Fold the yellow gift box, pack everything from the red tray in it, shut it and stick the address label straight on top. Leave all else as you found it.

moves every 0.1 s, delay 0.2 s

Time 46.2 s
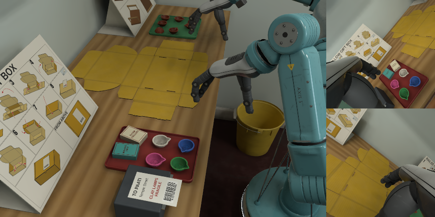C540 R541620490500600500410500543096t515488623i521606624m504606625e586592546 L538612389500600500590500457096t515512623i521394624m504394625e578624344

hold
B499495505
B496483519
B494467536
B492455549
B491450554
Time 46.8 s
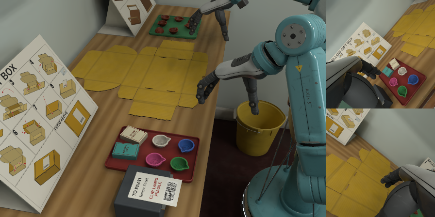C540 R544620489500600500407500538096t515488623i521606624m504606625e586592548 L546612388500600500592500462096t515512623i521394624m504394625e589624346

B492453552
B493463542
B496478526
hold
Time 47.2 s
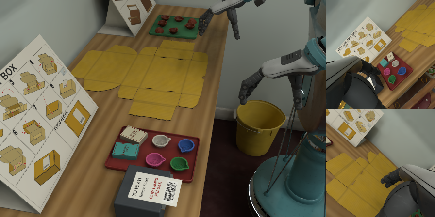C540 R552620489500600500403500524096t515488623i521606624m504606625e584591553 L569612390500600500597500476096t515512623i521394624m504394625e617624354

hold
hold
hold
hold
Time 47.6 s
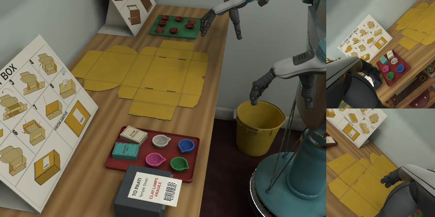C540 R552620488500600500402500522096t515488623i521606624m504606625e583592553 L571612390500600500598500478096t515512623i521394624m504394625e620624355

hold
hold
Li499500500m500504500
Li498500500m500524497
Li496500500m501551480
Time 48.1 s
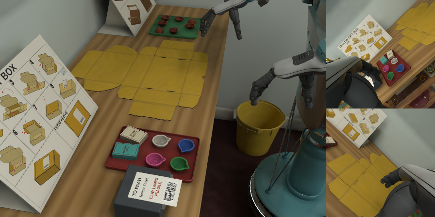C540 R552620489500600500402500522096t515488623i521606624m504606625e583592553 L571612390500600500598500478096t515512623i521394624m504394625e620624355

Li495500500m502555456
Lm501535456
Lm501513473
Lm501503491
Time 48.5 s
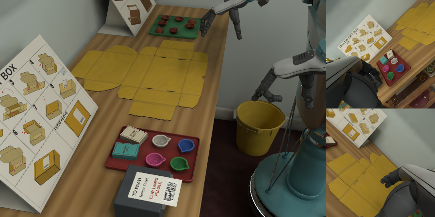C540 R552620489500600500402500522096t515488623i521606624m504606625e583592553 L571612390500600500598500478072t515512623i516395624m505454587e620624355

Lm501501495
hold
Ri499500500m500496500 Lm500500497
Ri497500500m500476497
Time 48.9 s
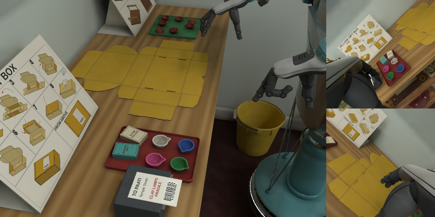C540 R552620489500600500402500522096t515488623i521606624m504606625e583592553 L571612390500600500598500478071t515512623i515396624m507456575e620624355

Ri496500500m501449480
Ri495500500m502445456
Rm502465456
Rm501487473
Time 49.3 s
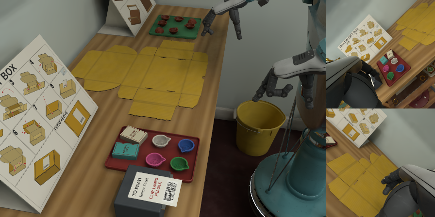C540 R552620489500600500402500522078t515488623i517605624m505557606e583592553 L571612390500600500598500478071t515512623i515396624m506456574e620624355

hold
Rm500499495
hold
hold
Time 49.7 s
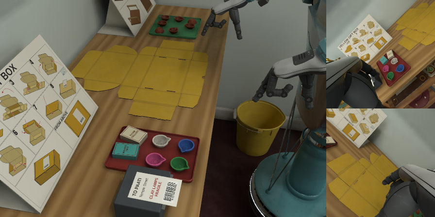C540 R552620489500600500402500522072t515488623i515605624m506544578e583592553 L571612390500600500598500478071t515512623i515396624m506456574e620624355

hold
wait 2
R501501499499500499500
R502504496496500497500e500502503
R504507494492500494500e500503505
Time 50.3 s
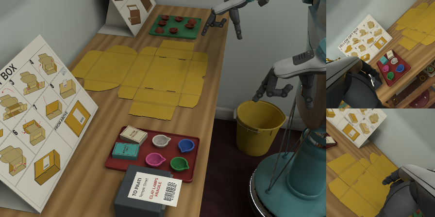C540 R552620488500600500402501522072t515488623i515605624m506544575e583592553 L571612390500600500598500478071t515512623i515396624m506456574e620624355

R506509491489500492500e500505507
R508510488486500489500e500506508
R511510485482501486500e501506512
R514509482478503483500e501509514
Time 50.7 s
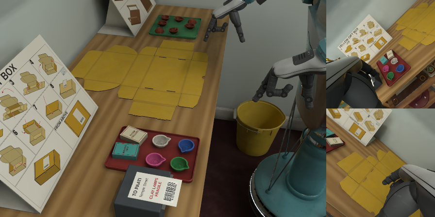C540 R555624484512598485403515521072t515488623i515605624m506544575e583594556 L571612390500600500598500478071t515512623i515396624m506456574e620624355

R517506480475505480500e501511515
R518501478472507476500e502512516
R518494477469509473500e503513518
R517484477467512470500e504514520
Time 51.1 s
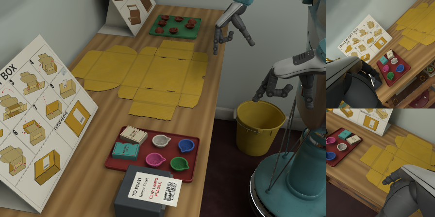C540 R563626475535580452414548516072t515488623i515605624m506544575e584598562 L571612390500600500598500478071t515512623i515396624m506456574e620624355

R513475479465515465500e505516521
R505465484463519461500e506517522
R495456490462522457500e508518524
R482450500461524454500e510519524
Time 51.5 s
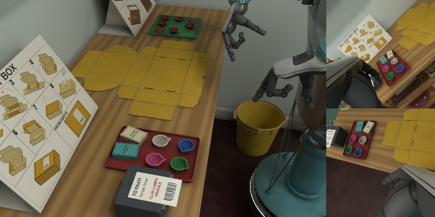C540 R568614464547525415449586497072t515488623i515605624m506544575e586603570 L571612390500600500598500478071t515512623i515396624m506456574e620624355

R467448511461526450500e511519524
R451452525461528447500e513520524
R437461540460529444500e514520524
R426474555460530442500e516519524
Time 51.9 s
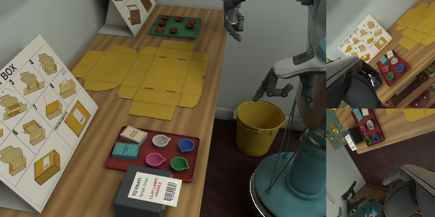C540 R554590468504454411505589455072t515488623i515605624m506544575e590611580 L571612390500600500598500478071t515512623i515396624m506456574e620624355

R421492568460530440500e517518523
R421511579460531440500
R427530585461531441500
R438542584462531445500
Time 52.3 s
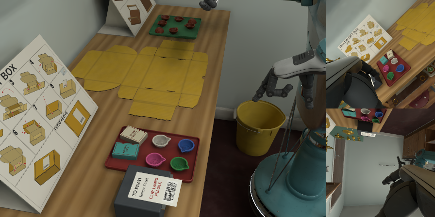C540 R520585496425447459529530409072t515488623i515605624m506544575e597617589 L571612390500600500598500478071t515512623i515396624m506456574e620624355

R451542575464530450500
R464534562467529456500
R475527551469528462500
R485526545470528466500e496489498
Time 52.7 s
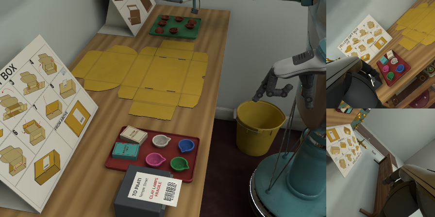C540 R497603529401508512487471405072t515488623i515605624m506544575e601617594 L571612390500600500598500478071t515512623i515396624m506456574e620624355

R494526542472528468500e496486498
R502526540474528470500e497486499
R510527539478526472500e500490501
R518529541483524473500e503495504
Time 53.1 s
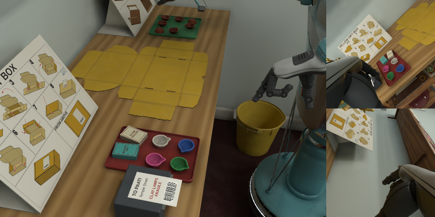C540 R494616548427559533436456437072t515488623i515605624m506544575e599612594 L571612390500600500598500478071t515512623i515396624m506456574e620624355

R525529541488520473500e506500506
R529528536490515474500e507503507
R531525529491511476500e507503507
R531521523492509478500e506503507
